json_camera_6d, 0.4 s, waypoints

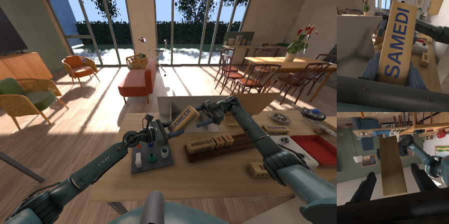R 119 30 516, -92 33 -19, 37 64 -67, 73. L 46 71 517, 92 -18 36, 38 63 -68, 48. Base. Camera 583, 0 -79 -61
{"right": {"position": [0.119, 0.030, 0.516], "rotation": [0.100, 0.693, 0.714, 0.371, 0.640, -0.673], "gripper": 0.073}, "left": {"position": [0.046, 0.071, 0.517], "rotation": [0.103, -0.759, -0.643, 0.385, 0.627, -0.678], "gripper": 0.048}, "base": [0.000, 0.000, 0.000]}

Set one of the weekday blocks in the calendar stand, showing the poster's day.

{"right": {"position": [0.072, 0.044, 0.508], "rotation": [0.111, 0.696, 0.709, 0.372, 0.632, -0.679], "gripper": 0.073}, "left": {"position": [0.046, 0.070, 0.517], "rotation": [0.101, -0.758, -0.644, 0.385, 0.627, -0.678], "gripper": 0.038}, "base": [0.000, 0.000, 0.000]}
